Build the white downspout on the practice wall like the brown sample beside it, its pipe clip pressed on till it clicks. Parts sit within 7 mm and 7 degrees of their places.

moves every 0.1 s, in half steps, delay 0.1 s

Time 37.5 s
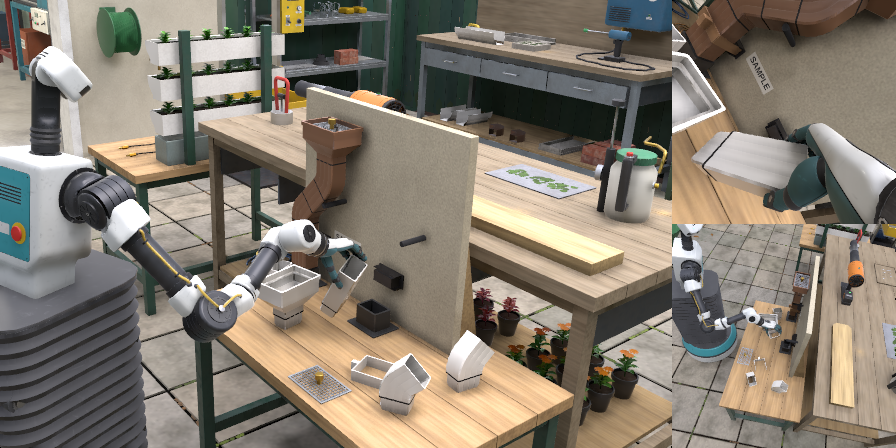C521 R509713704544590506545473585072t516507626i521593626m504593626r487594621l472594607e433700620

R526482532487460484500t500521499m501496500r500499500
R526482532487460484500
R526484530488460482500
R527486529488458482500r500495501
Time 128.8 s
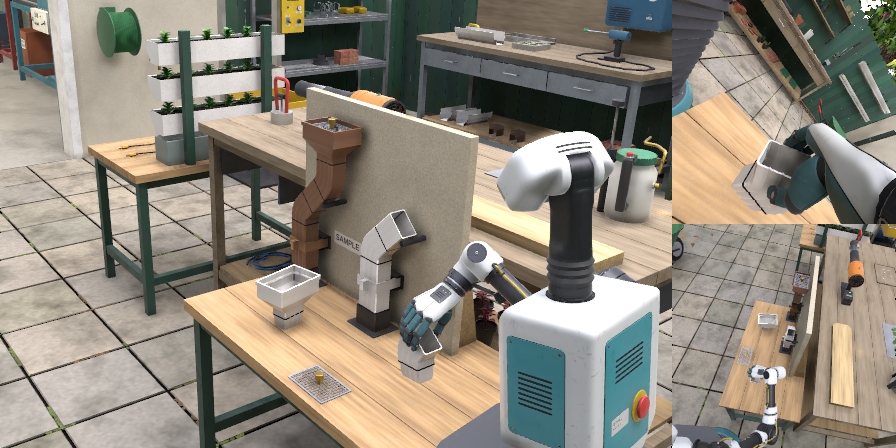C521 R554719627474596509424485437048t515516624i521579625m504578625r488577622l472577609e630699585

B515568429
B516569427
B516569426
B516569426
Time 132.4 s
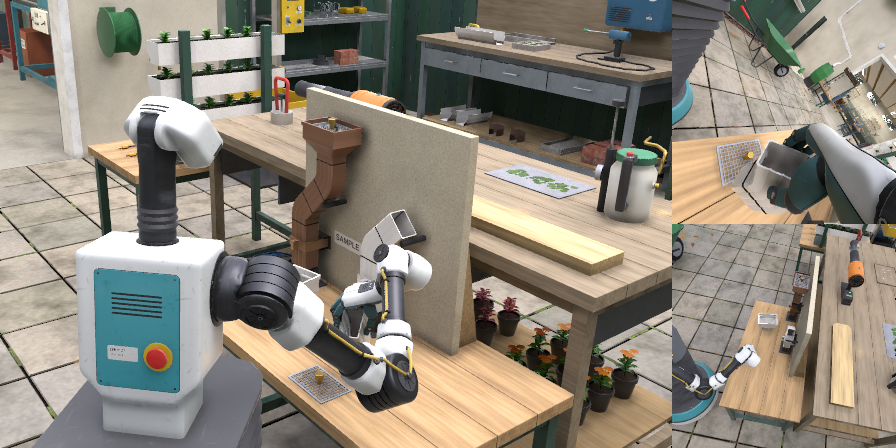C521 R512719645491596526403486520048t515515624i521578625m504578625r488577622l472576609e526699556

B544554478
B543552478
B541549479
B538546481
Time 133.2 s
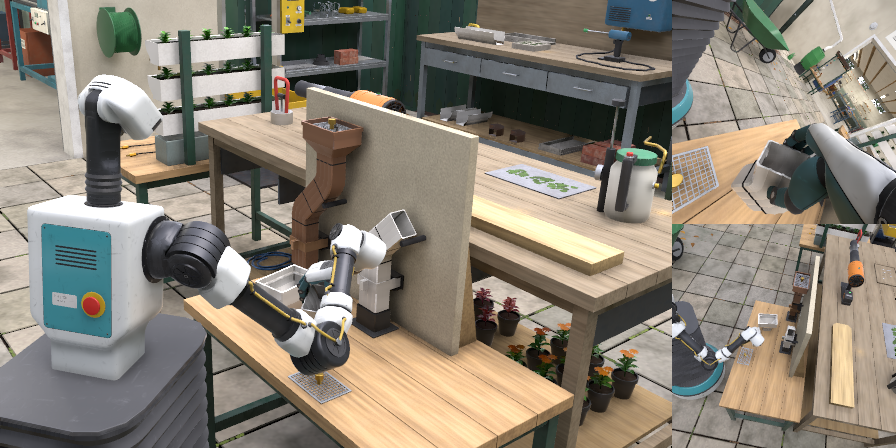C521 R491719675494596526406486531048t515515624i521578625m504578625r488577622l472576609e494699585

B522528489
B519523491
B515517493
B510513494
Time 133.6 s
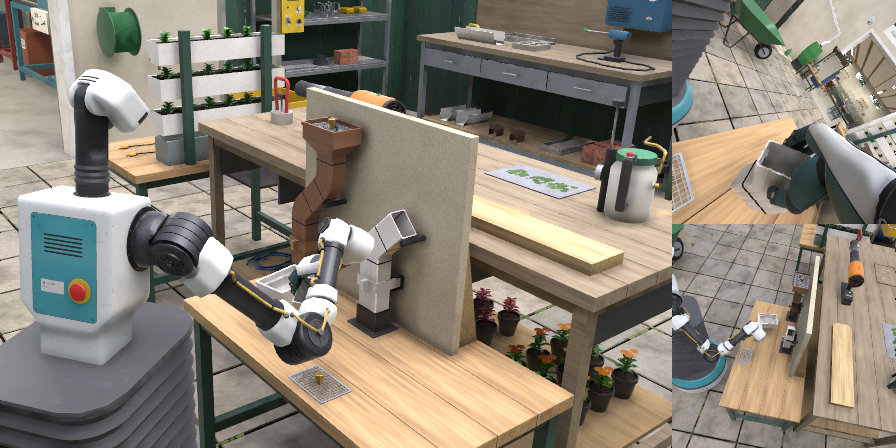C521 R485719683495596527407486534048t515515624i521578625m504578625r488577622l472576609e485699594

B506508496
hold
hold
R501492498500502500500
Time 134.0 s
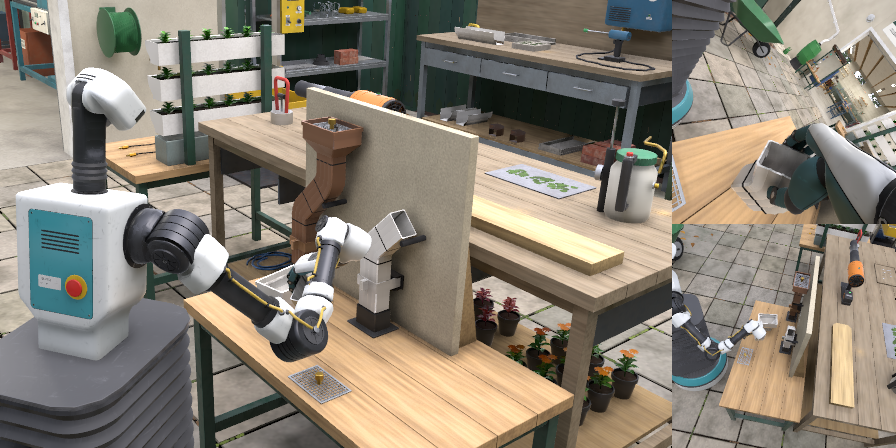C521 R484719685495596527407486535048t515515624i521578625m504578625r488577622l472576609e483699597

R509470504496514500500
R520446508490528502500
R528430510488536504500
R534426507487540505500
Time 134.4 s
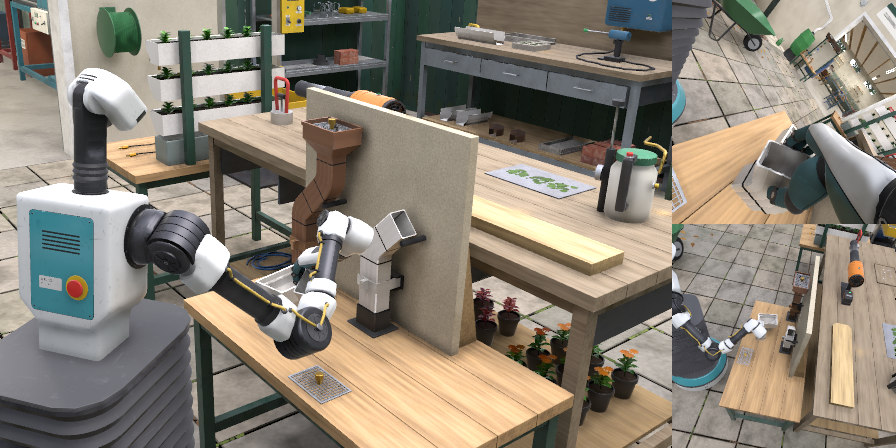C521 R488713686497597523412486546048t515515624i521578625m504577625r488577622l472576609e484697597

R534426506487540505500
R537426505490540504500
R537426505490540504500
R537426505491542505500
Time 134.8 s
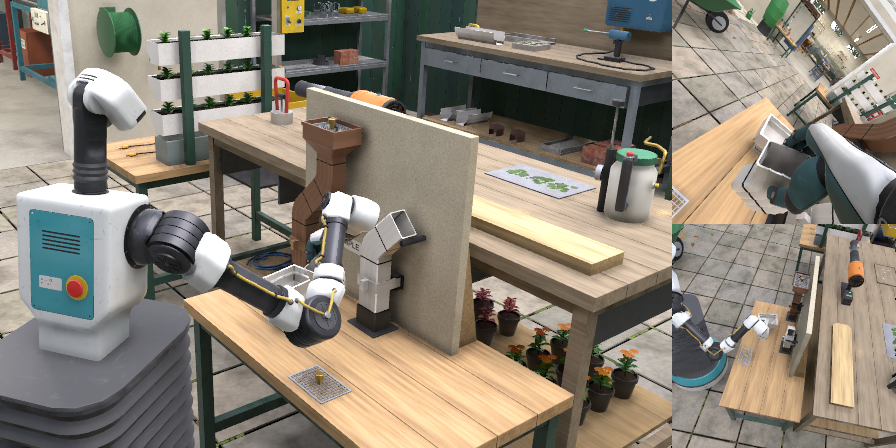C521 R495699687499599516429488569048t515515624i521578625m504577625r488577622l472576609e489691599

R539428505491542507500
R540430503492542508500
R543432501494542508500
R543432501495542507500
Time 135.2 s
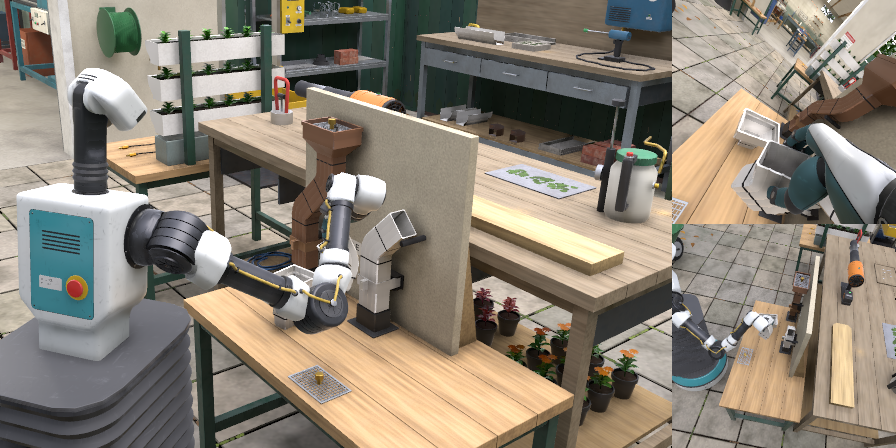C521 R503686688497599510452490587048t515515624i521578625m504577625r488577622l472576609e493685602

R544434499497540507500
R546434499497540507500
R546438498498542510500
R546440498500542511500
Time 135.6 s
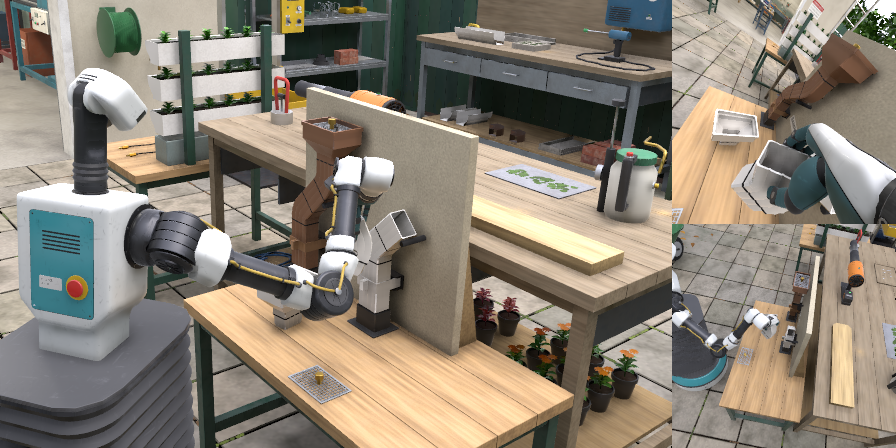C521 R512674688494599509478490597048t515515624i521578625m504577625r488577622l472576609e495679605

R548442494502542510500
R549442492502540510500
R551444493504540510500
R551448491504540510500t502530493i499485498l502500500
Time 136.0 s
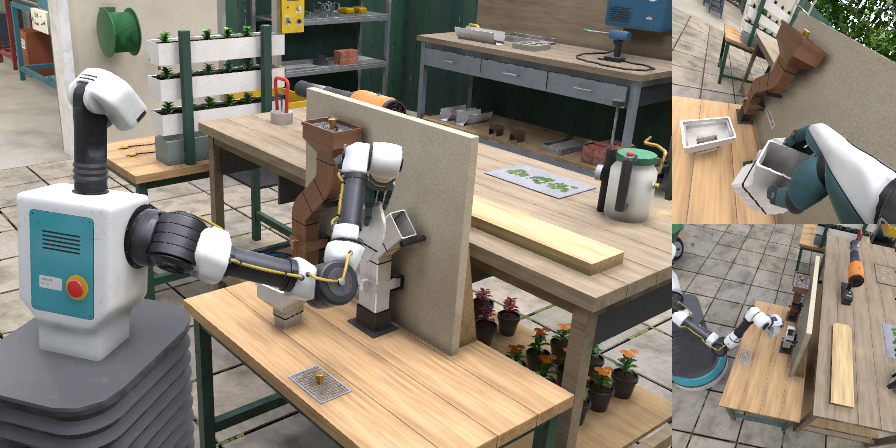C521 R522663687489599512507489599048t515515624i521578625m504577625r488577622l472576609e498673607

R552450489504542510500
R553452487507542509500
R554456490509540510500
R556460491511540509500
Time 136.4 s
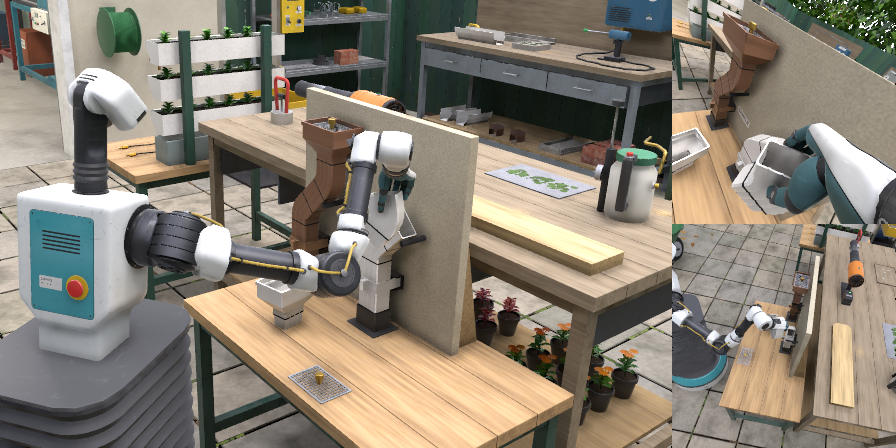C521 R533655686486597519535486593048t516515624i521579625m504577625r488577621l473577609e499668609

R557468498513540510500m500493499l501500500
R557476504514538508500
R556488512515538506500
R553500518516538504500
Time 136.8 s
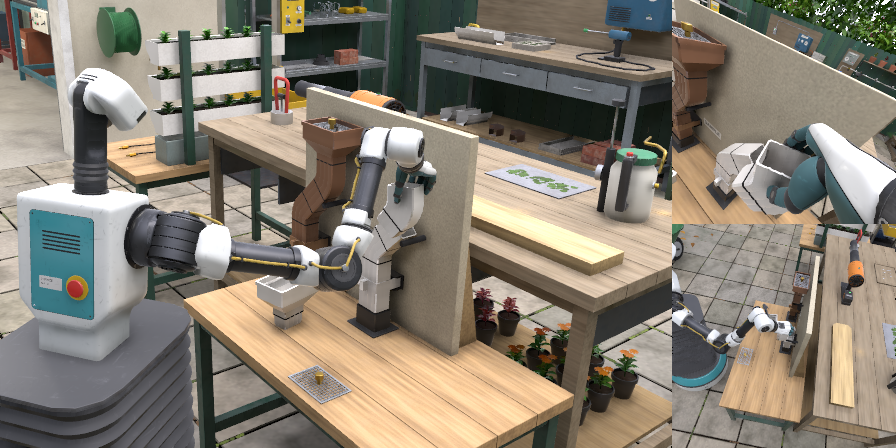C521 R545649687486594531559482579048t516516624i521579626m504578625r488577621l473577609e500665610

R540510523516534502500
R528514522513530501500l500501500
R513512516508522501500
R504506510506514500500
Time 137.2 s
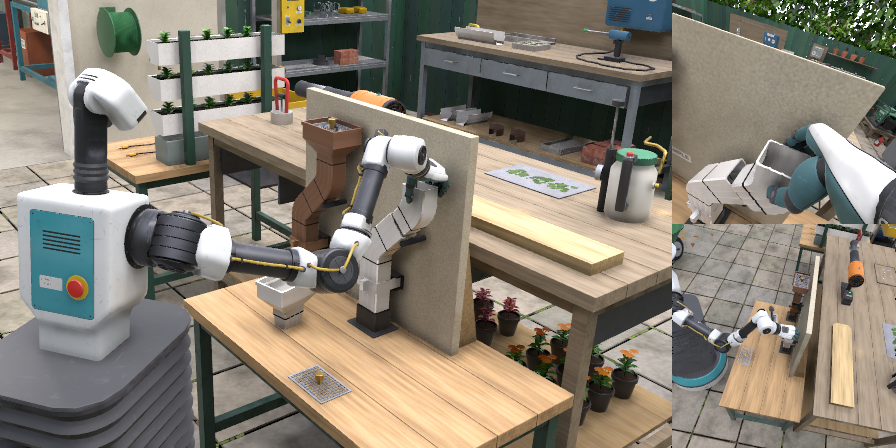C521 R553652692492590542575477562048t516516624i521579626m504578625r488577621l473578609e498668612

R500500504
hold
R498496499500502500500
hold
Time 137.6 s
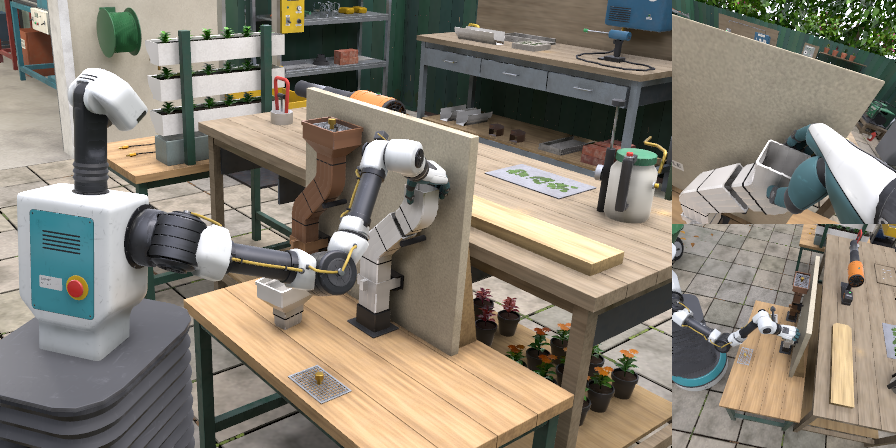C521 R554653693494589545578476558048t516516624i521579626m504578626r487577621l473578609e497670613

hold
R496496498
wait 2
R495494502500496500500
R493494506t500530493i500484497l499499500
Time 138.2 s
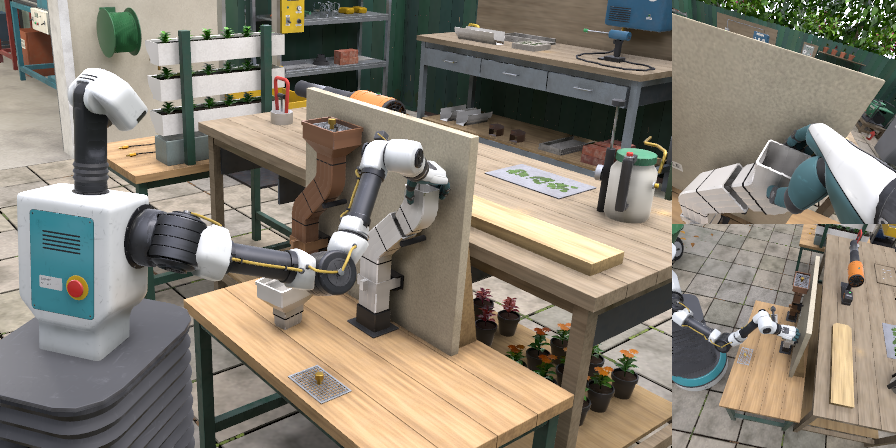C521 R554653693494589545578476558048t516516624i521579626m504578625r487577621l473578609e497670613

R492496508500496500500
R493502506
R491506505
R489510506
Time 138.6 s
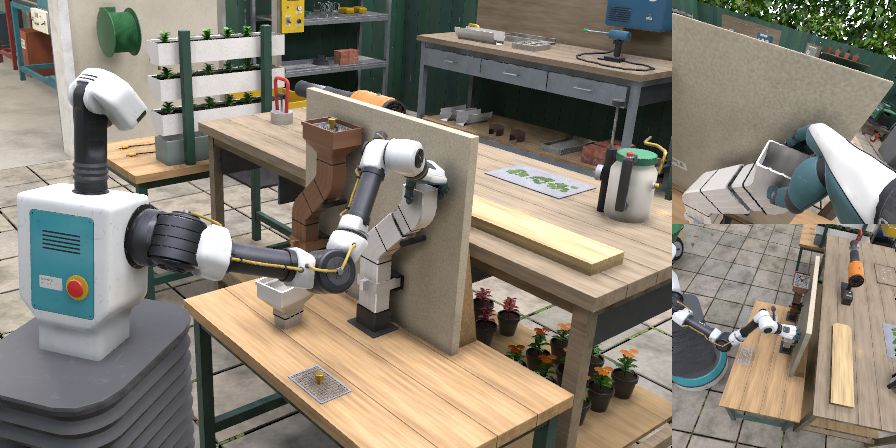C521 R553653695493589544577477560048t515515624i521578625m504578625r487577621l472578609e496669614

R486510512
R486514514
R485516515
R485518515
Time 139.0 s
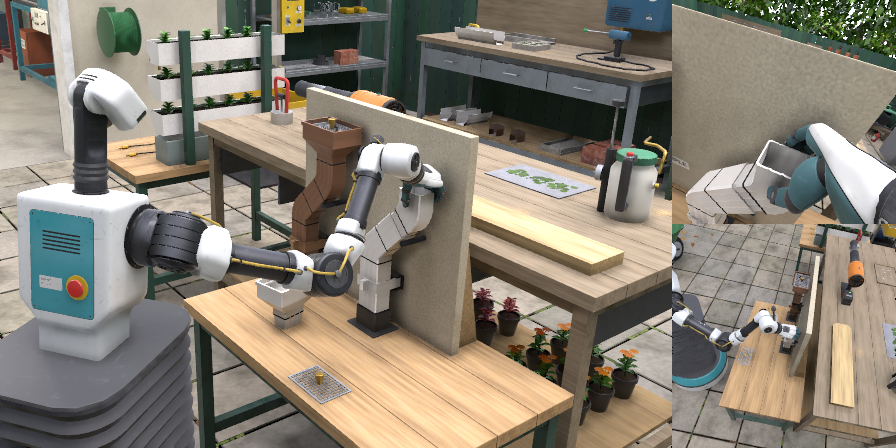C521 R551657697493589544577477560048t515515624i521578625m504578625r487577621l472578609e495672615

R486514514
R487510510
R491506507
R492502503
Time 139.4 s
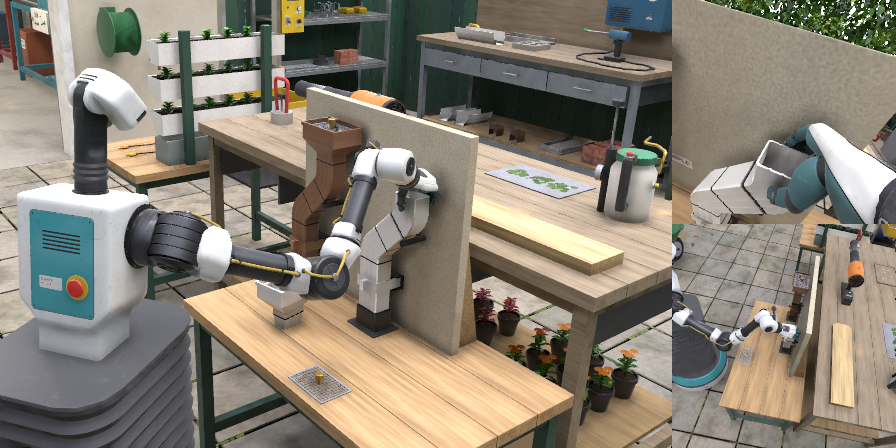C521 R549660700493589544577477560048t515515624i521578625m504578625r487577621l472578609e493674616

R495500502
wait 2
Rt500515498i500492499m500496499r500498499l500499500
Rt499500500i500500501m500499500r500499500l500499500
Rt500498500i500502500m500502500r500502500l500502500
Rt500496500i500504500m500505500r500504500l500505500
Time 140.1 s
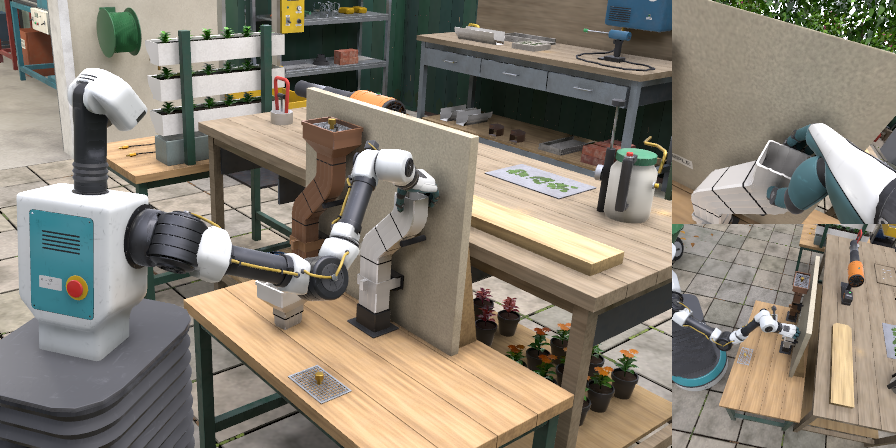C521 R549660700493589545577476560049t515515625i521579625m504578625r487577621l472577609e493675617

Rt500490500i500510500m500511500r500511500l500511500
Ri500510500m500508500l501508500
Rt500495500i500504500r500506500
Rt500500499l501502500
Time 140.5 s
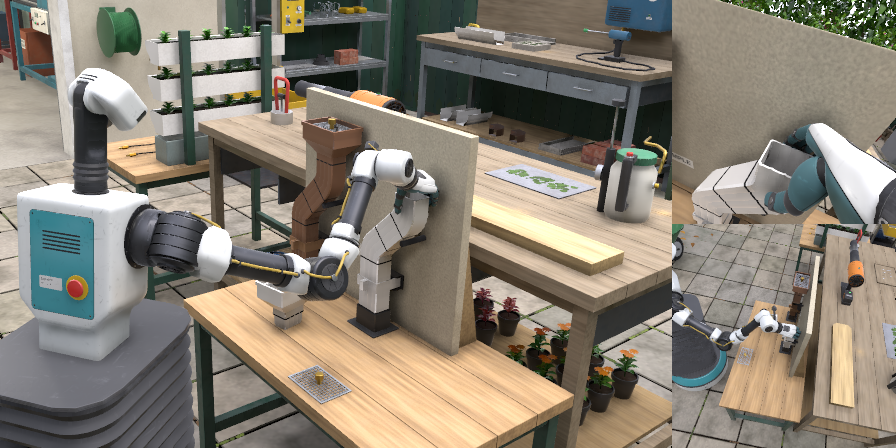C521 R549661701493589544577477560067t515506625i521588626m504587626r487587622l472587609e493675617

R500484494t500502500i500498500l500502500
R505466487
R510444480
R515426474
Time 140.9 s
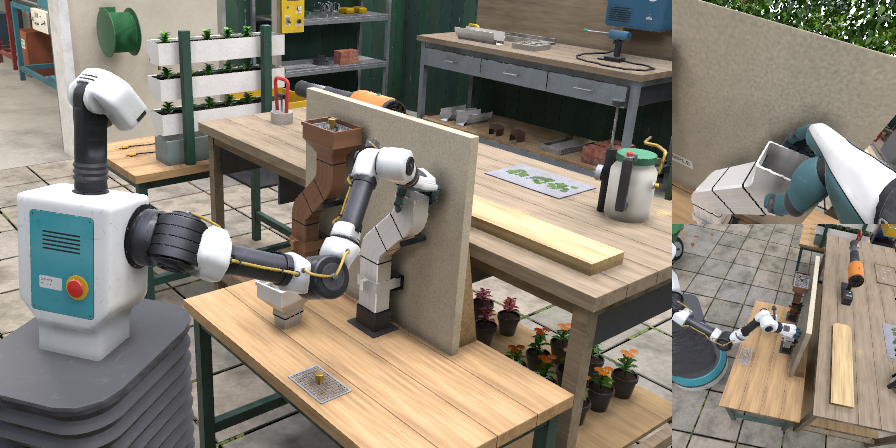C521 R549659700493589544577477560067t515506624i521588626m504588626r487588621l472589609e493674617

R507434477500494496500
R493460491498482488500
R472486504496472483500
R459496511495466481500
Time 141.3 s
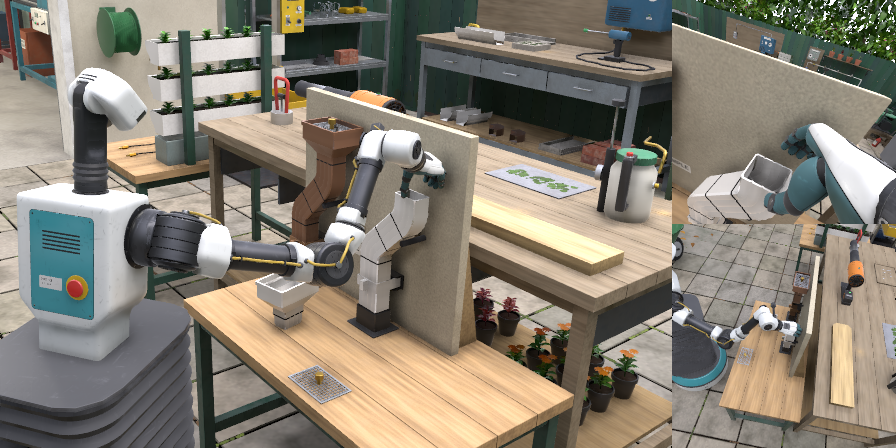C521 R551648696493590544573475563067t515506625i521588626m504588626r487588621l472589609e495667618

R446498515495464481500
R439498518497464481500
R434500518497464481500t500511500i500490500m500488500r500488500l500490500
R432506517496464483500l500489500
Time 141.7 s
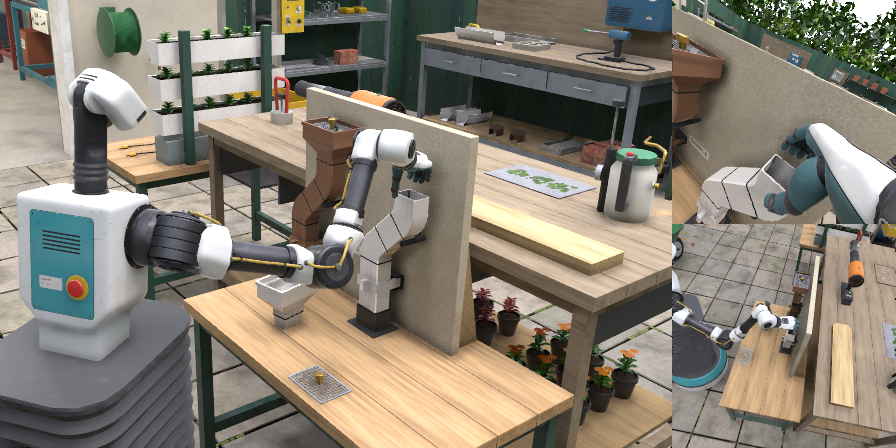C521 R542648699495592540552468579067t515506625i521588626m504588626r487588621l472589609e495669618

R432510517496464483500t500510500i500490500m500489500r500489500l500490499
R432518517496462483500t500503500i500494500r500496500l500498499
R434528518494462482500t500503500l500499500
R437536517494462484500t500502499i500497499m500498499
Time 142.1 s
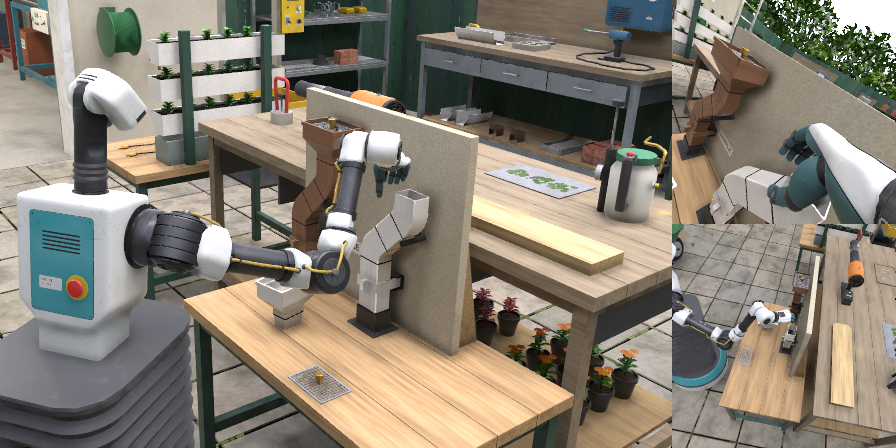C521 R529651702497593536528466590044t515517625i521576626m504575626r487575622l473577609e493672618

R437546517494464484500t501511498i500493499m500497499
R437552515493464486500t500501500i500500499m501500500
R437558515491462485500i500502500m500501500
R439560516493462486500
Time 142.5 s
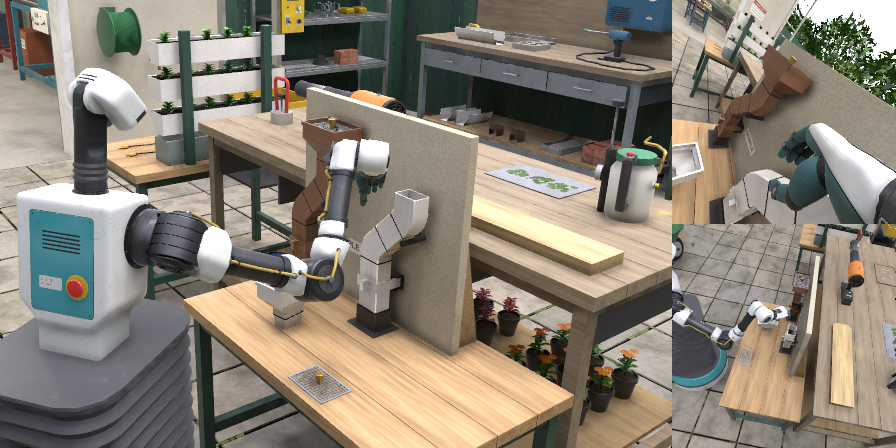C521 R519658705499595532504468595034t516523624i521571625m504573625r487575622l472577609e490678619

R439562516494462484500
R442562515495464485500t500499500
R442564515495462485500
R442566515495462487500
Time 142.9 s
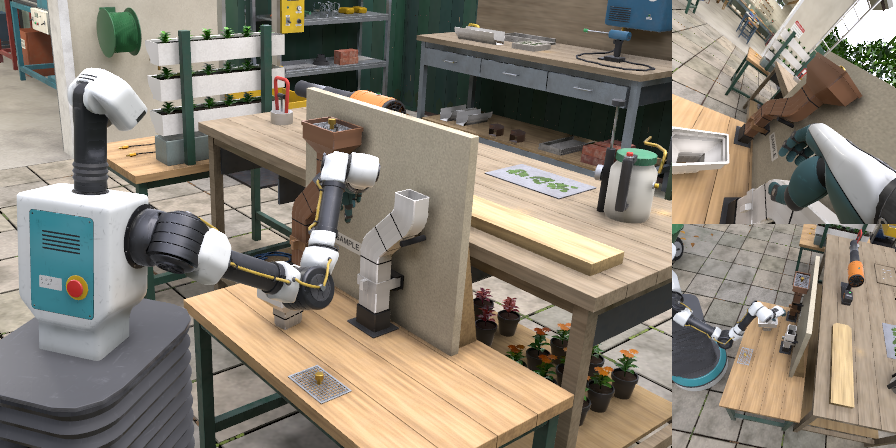C521 R506673709502596527474474593039t515520624i521574625m504574625r487575622l472577609e484684621

R442568515495462485500
R444568516497464486500
R444570514497462486500
R447568513497462486500
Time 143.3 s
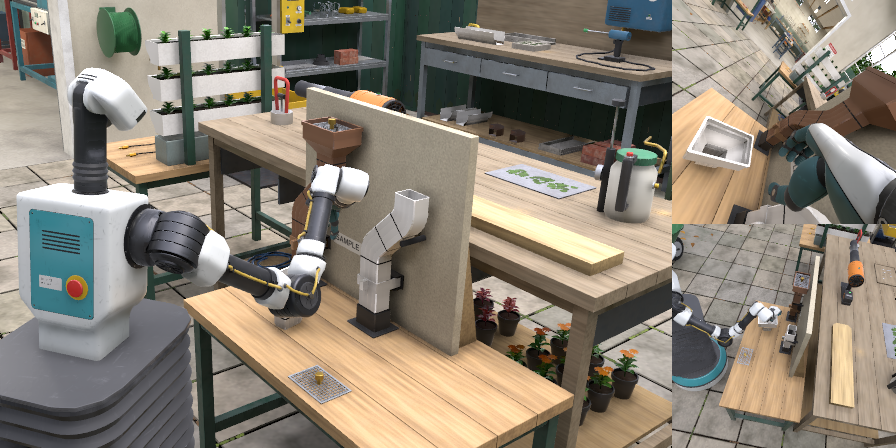C521 R496687712504597525449481584040t515519624i521574625m504574625r487575622l472577609e477690624

R447570513497462486500
R447570513499462487500
R452568511499462487500
R458568508499462487500
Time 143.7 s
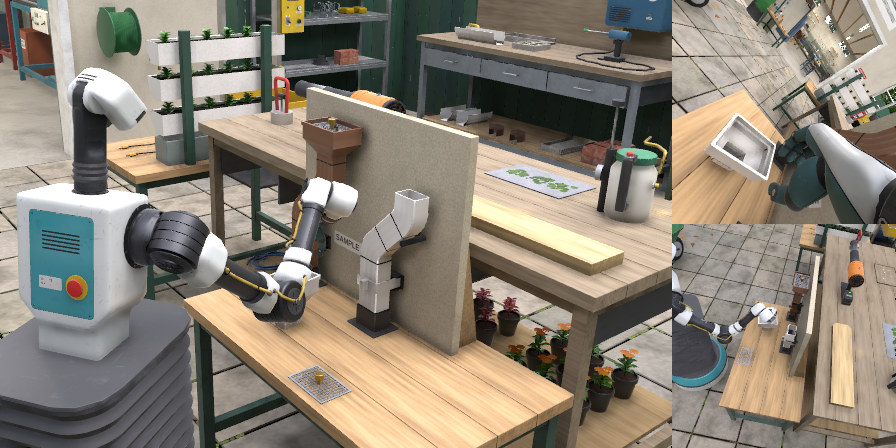C521 R486701714507597525427488568040t515519624i521574625m504574625r487575622l472577609e469695628

R465564507499464487500
R475558503499470487500
R485542500500476489500
R492526499500484494500
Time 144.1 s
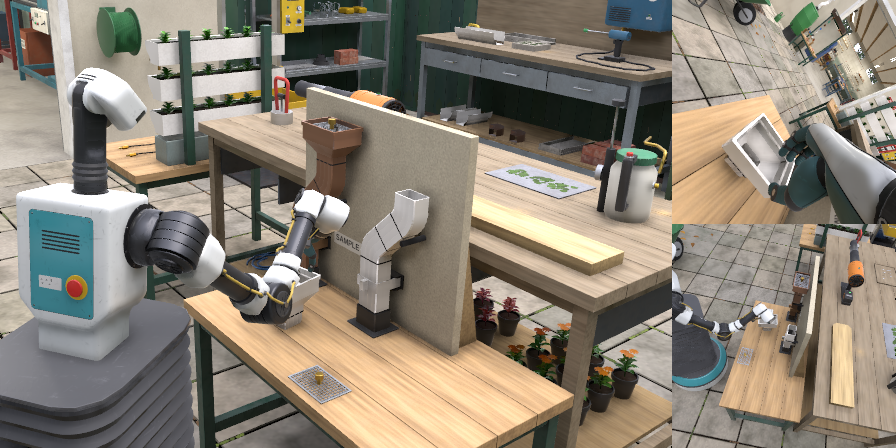C521 R479714716509596527413495548040t515519624i521574625m504574625r487575622l472577609e462698630

R496512500500492496500
hold
hold
hold
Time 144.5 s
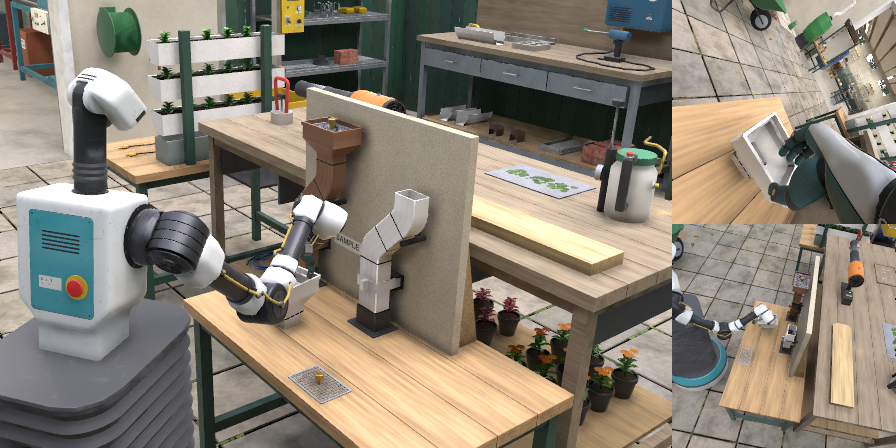C521 R478719716511596527409498542040t515519624i521574625m504574625r487575622l472577609e460698631

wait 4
R498496499
hold
hold
R498522499
R497548501
R496566498
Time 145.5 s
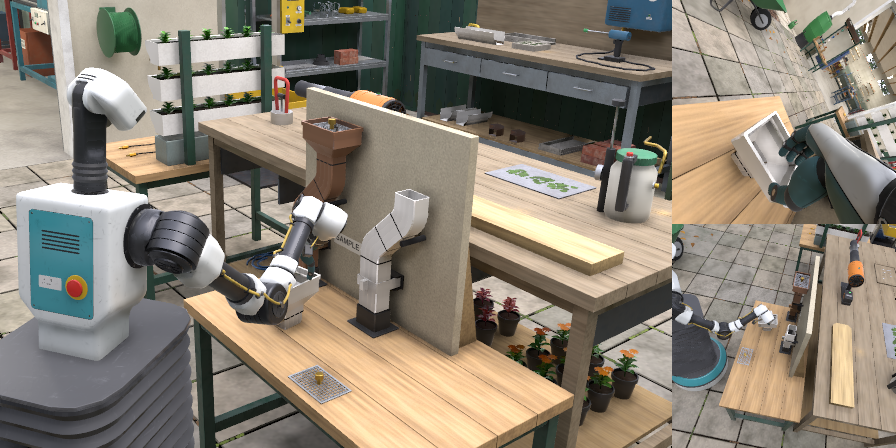C521 R478721716511596527409498542040t515519624i521574625m504574625r487575622l472577609e460698631

R498564499t500504500i500496500m500496500r500495500l500495500
R499556497
R498542499t500502500i500501500m501500500
R498522499t501511498i500496500m500498500r500499500
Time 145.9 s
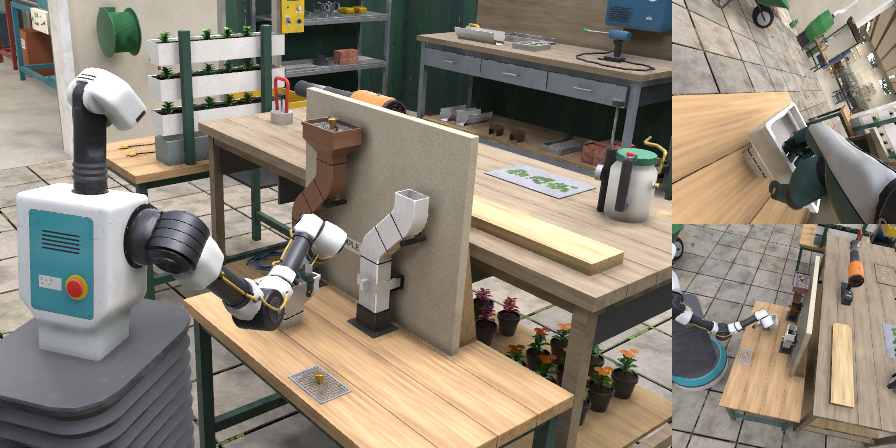C521 R478734717511596527409498542033t515523624i521571625m504571625r487571622l472573609e458701629

Rt500501500i500501500m500500501
Rt501512497i500493499m500496499
Rt499501501i500496500m500496500r500495500l500495500
Rm500495500
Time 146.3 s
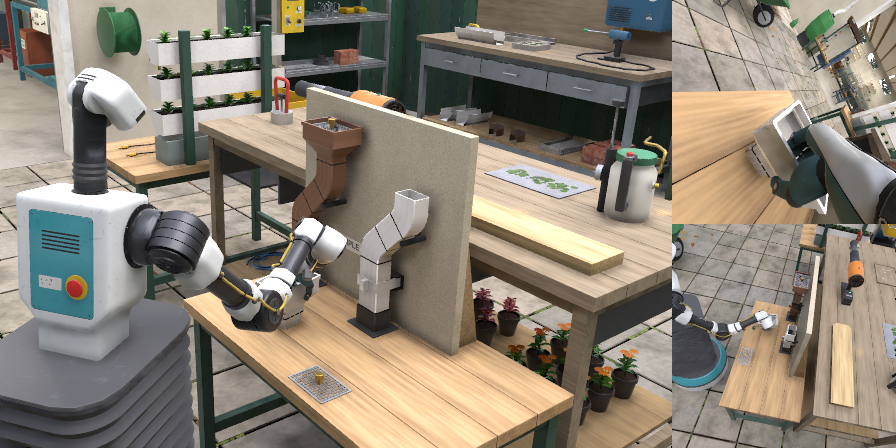C521 R478736717511596527409498542023t516530623i521568625m504569625r487570622l472572609e458701629

Rt499499502i500497501m500496501r500495500l500495500
Rt500503500i500496500m500495500r500495500l500495500
Rt500505500i500495500m500495500r500495500l500495500
Rt500505500i500495500m500494500r500495500l500495500
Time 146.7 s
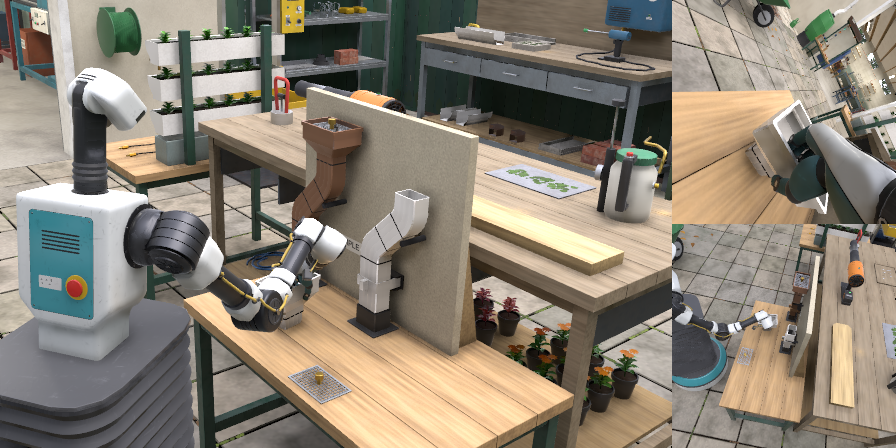C521 R478736717511596527409498542017t515531624i521563625m504563625r487563622l472565609e458701629

Rt500504500i500495500m500495500r500495500l500495500
Rt500505500i500495500m500495500r500495500l500495500
Rt500505500i500495500m500494500r500495500l500495500
Rt500505500i500495500m500495500r500495500l501494500
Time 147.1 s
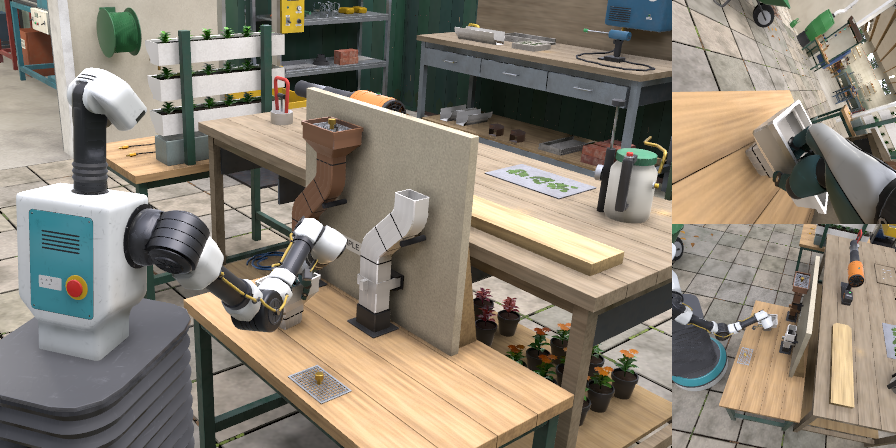C521 R478736717511596527409498542006t515537625i521557625m504557626r487557622l472559609e458701629

R496496498t500500499i500495500m500494500r500495500l501495500
Rt501508497i500495498m500498499r500494500l500495500
Rt503524490i499488495m500495497r500496500
Rt505537481i498482491m501493495l500498500
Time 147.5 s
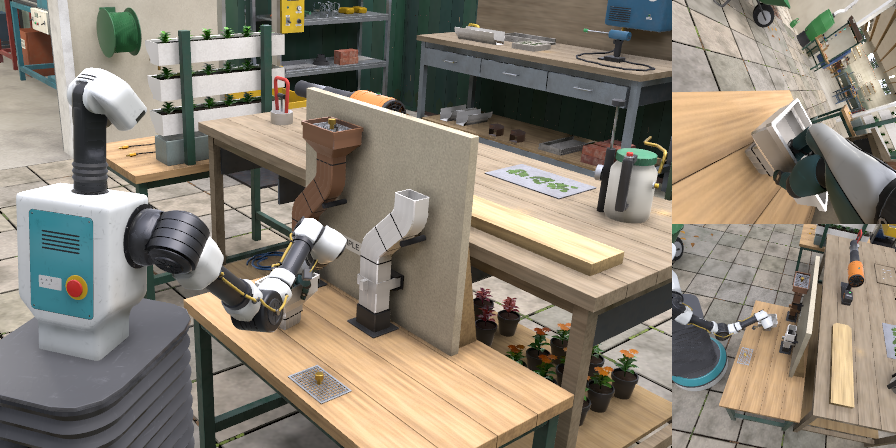C521 R478736717511596527409498542000t515539624i521554626m504552625r487550622l472553609e458701629

R498494499t505538478i498479489m501491494l501497499
R498482499t504537478i496478489m501490494r500498500
R498466499m500490495r502493496l502497499
R498448499502500501500t503536479r502491496
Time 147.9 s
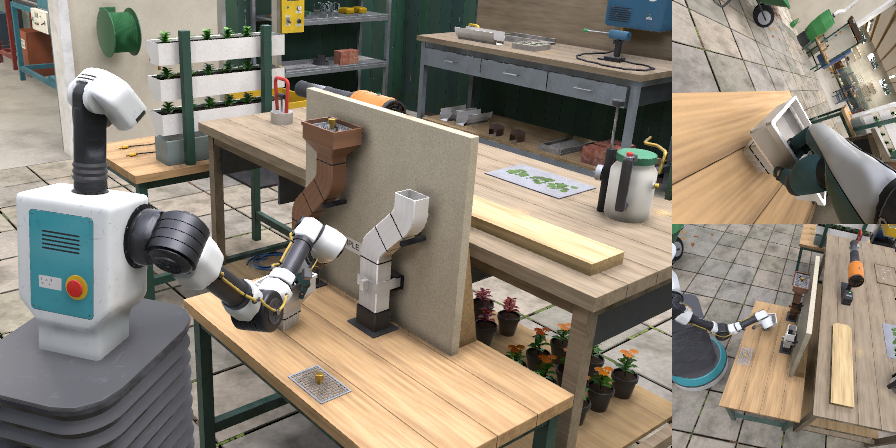C521 R478735716511596527409499542000t517542623i523554625m505552624r487551623l472551609e458701629

R496436498
R497436497t503536479r501494497
R498442499
R498462499
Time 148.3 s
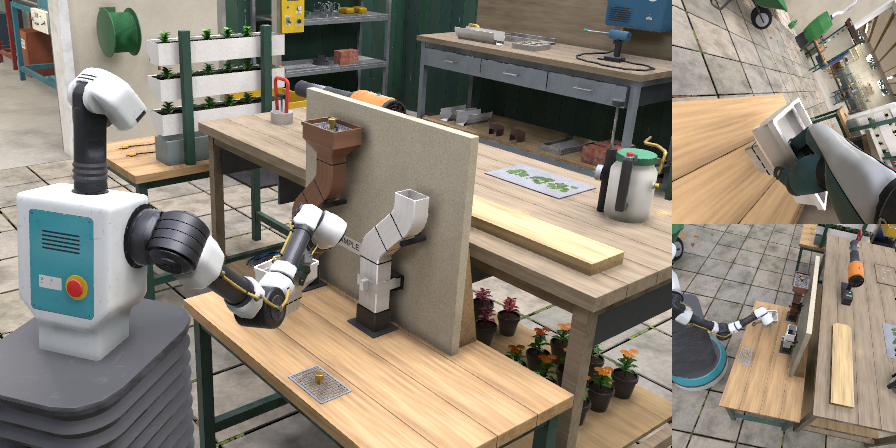C521 R478724716511596528409498542000t517542623i522554625m503551624r488548621l473549608e459700630

hold
hold
hold
R500466500499514497500t502536479i498477488
R504438500500528496500
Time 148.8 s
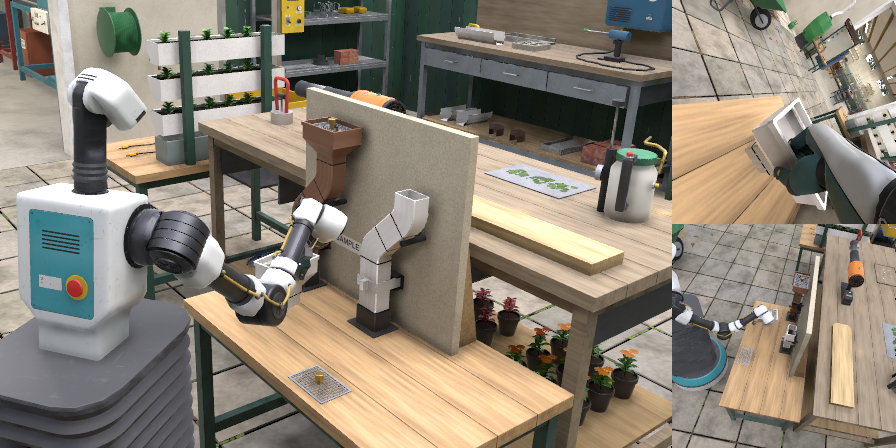C521 R478721717511596527409498542000t517542623i522554625m503551624r488548621l473549609e460699631

R511418500500538496500
R518420499500542496500
R523418497500542496500
R526420495502542496500
